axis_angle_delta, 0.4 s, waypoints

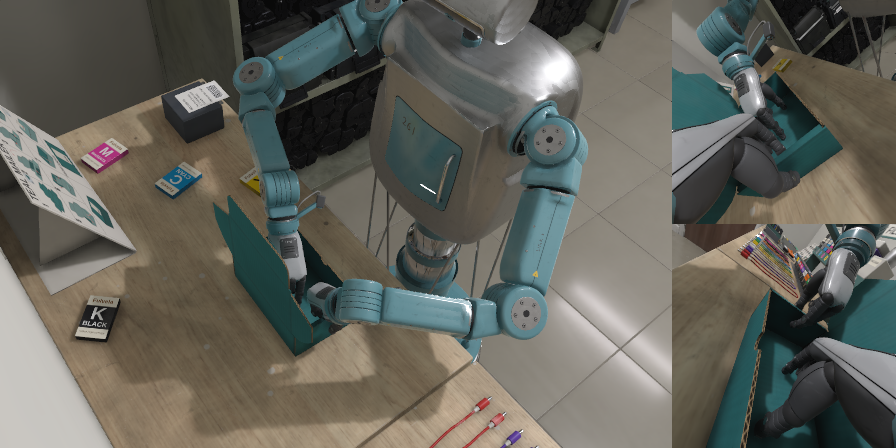R 472 24 17, 1 0 -100, 45 89 1, 52, tips 15 -1 125, 15 88 128, 6 45 63. L 483 149 54, 0 7 -100, -5 100 7, 6, tips 15 -30 123, 17 -58 123, 7 -45 57. Base. Camera 919 648 1169, -42 -48 -77, -79 61 5

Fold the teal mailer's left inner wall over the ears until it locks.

right position: -0.2 -0.4 -1.6; rotation: -0.58 0.77 -0.26 0.4; gripper: 3.8; thumb: 0.1 0.9 0.1; index: 0.0 -0.2 0.0; middle: 0.0 0.0 0.0
left position: 0.6 2.5 5.5; rotation: -0.99 -0.10 0.14 14.3; gripper: 4.3; thumb: 0.0 2.3 0.1; index: -0.2 -3.6 0.1; middle: -0.1 0.1 1.5
base: 0.0 0.0 0.0
